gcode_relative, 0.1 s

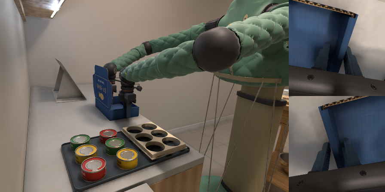R 777 -304 871, -1 0 -100, -24 97 0, 28. L 716 -64 872, 0 1 -100, -24 97 1, 28. Base. Camera 904 800 1204, -30 -92 -25, -95 30 5

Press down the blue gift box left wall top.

T1 G91 G1 X-0.4 Y-0.8 Z15.3
T2 G91 G1 X0.8 Y1.0 Z14.8
